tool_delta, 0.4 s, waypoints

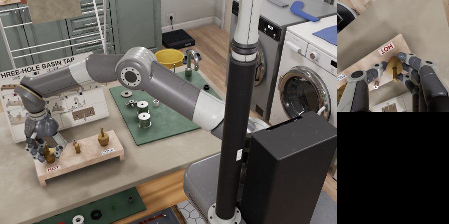R -457 950 995, 1 100 0, -99 1 17, 36, tips 0 -26 175, 30 19 177, 0 33 179, -30 18 177. Base. Camera 1054, -1 61 79, 100 2 0

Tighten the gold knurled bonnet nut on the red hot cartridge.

R502502500500501598484t500510497i500498500m500489498r500499500 B500500500
